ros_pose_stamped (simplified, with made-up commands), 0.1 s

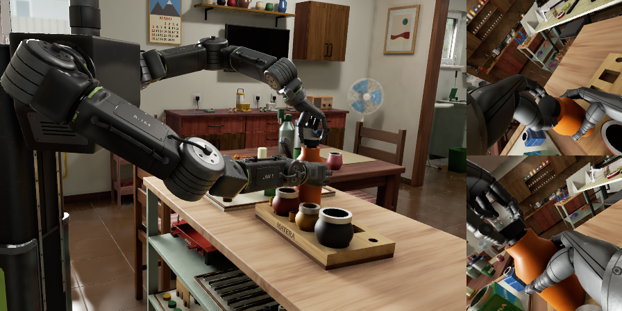R 573 269 148, -11 96 -26, 99 11 -2, 75, tips 12 -5 105, 18 83 106, 4 83 106, -10 83 102, -24 89 85. L 573 273 232, 0 2 -100, -97 -24 0, 37, tips 13 -14 104, 19 -64 105, 5 -64 105, -9 -36 47, -18 -35 43. Base. Camera 479 -873 426, -11 97 -21, 99 12 4
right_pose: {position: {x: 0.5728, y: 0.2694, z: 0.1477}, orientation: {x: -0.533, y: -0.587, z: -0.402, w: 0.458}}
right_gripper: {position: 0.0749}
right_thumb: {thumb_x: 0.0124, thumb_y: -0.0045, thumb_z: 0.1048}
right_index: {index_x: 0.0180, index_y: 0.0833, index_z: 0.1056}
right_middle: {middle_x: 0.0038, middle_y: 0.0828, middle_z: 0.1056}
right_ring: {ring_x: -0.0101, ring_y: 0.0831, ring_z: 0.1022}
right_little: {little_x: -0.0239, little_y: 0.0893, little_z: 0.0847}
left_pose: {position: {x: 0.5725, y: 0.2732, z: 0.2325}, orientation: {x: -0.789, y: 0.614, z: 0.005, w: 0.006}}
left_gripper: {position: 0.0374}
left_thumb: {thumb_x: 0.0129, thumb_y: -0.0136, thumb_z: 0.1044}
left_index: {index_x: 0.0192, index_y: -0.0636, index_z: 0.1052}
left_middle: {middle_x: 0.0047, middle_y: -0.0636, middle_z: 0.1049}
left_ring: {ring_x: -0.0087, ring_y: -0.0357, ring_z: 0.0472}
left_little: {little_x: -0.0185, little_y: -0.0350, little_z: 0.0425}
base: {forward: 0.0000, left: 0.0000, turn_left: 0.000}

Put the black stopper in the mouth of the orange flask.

right_pose: {position: {x: 0.5734, y: 0.2696, z: 0.1451}, orientation: {x: -0.533, y: -0.587, z: -0.401, w: 0.458}}
right_gripper: {position: 0.0601}
right_thumb: {thumb_x: 0.0075, thumb_y: 0.0289, thumb_z: 0.1050}
right_index: {index_x: 0.0166, index_y: 0.0639, index_z: 0.1076}
right_middle: {middle_x: 0.0035, middle_y: 0.0712, middle_z: 0.1052}
right_ring: {ring_x: -0.0105, ring_y: 0.0764, ring_z: 0.1028}
right_little: {little_x: -0.0238, little_y: 0.0892, little_z: 0.0847}
left_pose: {position: {x: 0.5730, y: 0.2735, z: 0.2305}, orientation: {x: -0.603, y: 0.798, z: 0.006, w: 0.003}}
left_gripper: {position: 0.0228}
left_thumb: {thumb_x: 0.0149, thumb_y: -0.0342, thumb_z: 0.1003}
left_index: {index_x: 0.0182, index_y: -0.0521, index_z: 0.1031}
left_middle: {middle_x: 0.0047, middle_y: -0.0546, middle_z: 0.1027}
left_ring: {ring_x: -0.0090, ring_y: -0.0351, ring_z: 0.0470}
left_little: {little_x: -0.0181, little_y: -0.0350, little_z: 0.0424}
